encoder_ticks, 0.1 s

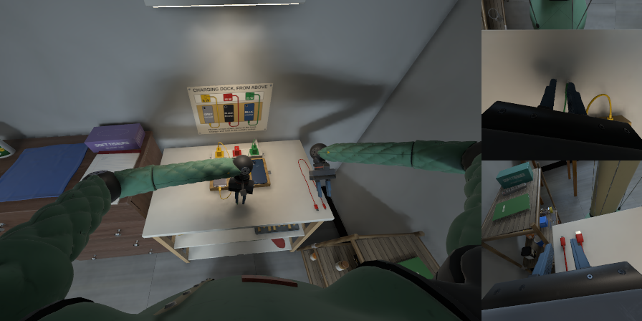R joints 66 60 -105 93 -75 100 -147, 509 -460 850, -82 0 -57, 0 100 0, 34. L joints 54 24 -89 105 -110 92 -113, 525 -50 838, -29 8 -95, 27 96 0, 22. Torso joints 857. Base. Head -6 50. Camera 141 -13 1611, 63 -6 -77, -10 -99 0
2793,2729,850,3109,1198,3187,373,34,2657,2315,1033,3239,792,3097,759,22,857,0,0,2048,1980,2617

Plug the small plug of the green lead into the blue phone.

2794,2728,850,3109,1198,3187,373,34,2651,2311,1030,3233,794,3095,758,22,857,0,0,2048,1980,2616
